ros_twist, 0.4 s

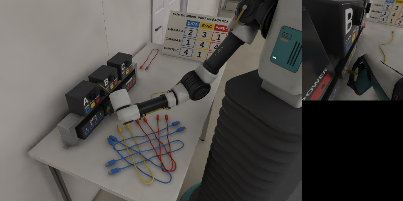R 443 -486 18, 36 -33 -87, -78 -62 -9, 1, tips 18 35 106, 19 57 108, 6 45 63, -10 43 56, -22 42 51. Base. Camera 676 308 722, -38 -69 -62, -87 48 1

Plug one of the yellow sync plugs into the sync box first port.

twist: {linear: {x: 0.008, y: -0.008, z: 0.003}, angular: {x: 0.00, y: 0.00, z: 0.00}}
gripper: {position: 0.000}
thumb: {thumb_x: 0.004, thumb_y: 0.025, thumb_z: -0.016}
index: {index_x: 0.008, index_y: -0.021, index_z: -0.021}
middle: {middle_x: 0.000, middle_y: 0.000, middle_z: -0.003}
ring: {ring_x: 0.000, ring_y: 0.000, ring_z: -0.003}
little: {little_x: 0.000, little_y: 0.000, little_z: 0.000}
cmd_vel: {linear: {x: 0.000, y: 0.000}, angular: {z: 0.000}}
